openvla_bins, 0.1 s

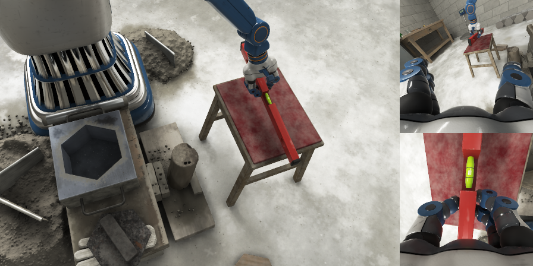R 208 -154 1117, 26 63 73, -93 36 2, 16, tips 0 -18 115, 14 21 118, -17 21 117. L -156 -644 1232, 69 68 -25, -71 71 -2, 115, tips 0 72 116, 15 -71 117, -15 -71 117. Camera 1069, 4 -47 -88

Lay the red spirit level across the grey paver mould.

128 128 128 128 128 128 4 128 128 128 128 128 128 128 128 128 128 128 128 128 128 128 255 128 128 128 128 128 128 128 128 128
